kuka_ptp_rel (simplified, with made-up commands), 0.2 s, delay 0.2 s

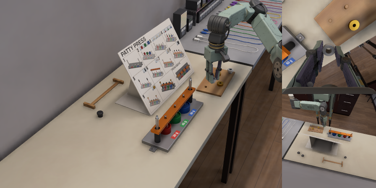R joints 52 107 -64 132 -60 97 -57, 516 104 962, 0 -1 -100, -60 -80 0, 26. Torso joints 607. Base. Camera 112 1349 1756, 44 -70 -56, -86 -51 -4

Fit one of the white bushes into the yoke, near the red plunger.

PTP_REL {A1 -8.68, A2 2.29, A3 -1.94, A4 -5.55, A5 0.16, A6 -0.20, A7 -1.06}
GRIP(22.9)
